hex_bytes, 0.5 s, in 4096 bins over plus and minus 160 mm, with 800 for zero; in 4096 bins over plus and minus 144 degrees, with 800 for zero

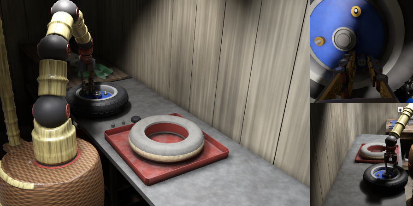R -362 739 1764, 0 100 0, -81 0 -59, 25. Base. Camera 849, 1 42 91, 100 -3 0

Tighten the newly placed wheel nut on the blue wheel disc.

7FD8047FC7FE7FD49ECEB800800800
